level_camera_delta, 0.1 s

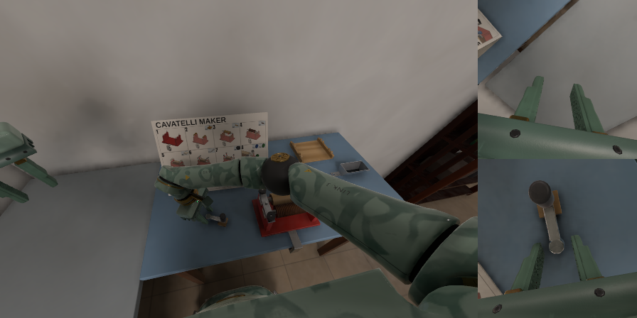R -115 560 232, 32 94 -8, -25 0 -97, 36. L -405 274 168, 1 100 1, -66 1 -75, 36. Base. Camera 591, 0 74 67, 100 0 0

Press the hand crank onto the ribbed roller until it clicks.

R504509499500500500500 L500500500 B500500500
